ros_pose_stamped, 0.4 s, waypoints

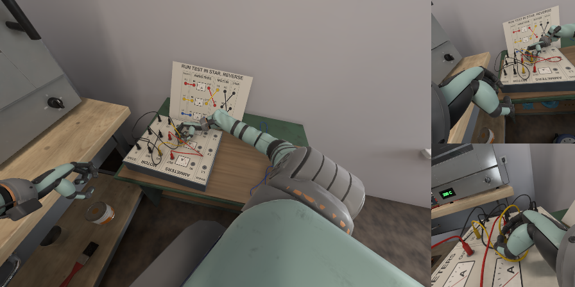R 479 -273 111, -15 88 -44, 98 20 7, 0, tips 16 31 89, 16 45 90, 5 37 58. L 415 20 225, -25 -40 -88, -85 53 0, 11, tips 14 -22 90, 14 -57 92, 6 -36 62. Base. Head -46 46. Camera 125 -58 609, 36 -50 -78, -72 -69 11
right_pose: {position: {x: 0.4786, y: -0.2728, z: 0.1110}, orientation: {x: -0.523, y: -0.670, z: -0.357, w: 0.388}}
right_gripper: {position: 0.0000}
right_thumb: {thumb_x: 0.0163, thumb_y: 0.0310, thumb_z: 0.0893}
right_index: {index_x: 0.0161, index_y: 0.0451, index_z: 0.0904}
right_middle: {middle_x: 0.0053, middle_y: 0.0368, middle_z: 0.0582}
left_pose: {position: {x: 0.4150, y: 0.0200, z: 0.2253}, orientation: {x: 0.471, y: -0.848, z: 0.118, w: 0.213}}
left_gripper: {position: 0.0114}
left_thumb: {thumb_x: 0.0141, thumb_y: -0.0225, thumb_z: 0.0903}
left_index: {index_x: 0.0143, index_y: -0.0565, index_z: 0.0915}
left_middle: {middle_x: 0.0055, middle_y: -0.0365, middle_z: 0.0625}
base: {forward: 0.0000, left: 0.0000, turn_left: 0.000}
head: {pan: -0.810, tilt: 0.802}

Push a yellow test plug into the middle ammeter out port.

right_pose: {position: {x: 0.4783, y: -0.2712, z: 0.1003}, orientation: {x: -0.523, y: -0.669, z: -0.355, w: 0.390}}
right_gripper: {position: 0.0005}
right_thumb: {thumb_x: 0.0152, thumb_y: 0.0355, thumb_z: 0.0878}
right_index: {index_x: 0.0171, index_y: 0.0400, index_z: 0.0884}
right_middle: {middle_x: 0.0053, middle_y: 0.0368, middle_z: 0.0550}
left_pose: {position: {x: 0.4158, y: 0.0193, z: 0.2251}, orientation: {x: 0.471, y: -0.848, z: 0.117, w: 0.213}}
left_gripper: {position: 0.0113}
left_thumb: {thumb_x: 0.0145, thumb_y: -0.0221, thumb_z: 0.0900}
left_index: {index_x: 0.0139, index_y: -0.0564, index_z: 0.0915}
left_middle: {middle_x: 0.0055, middle_y: -0.0365, middle_z: 0.0626}
head: {pan: -0.808, tilt: 0.801}
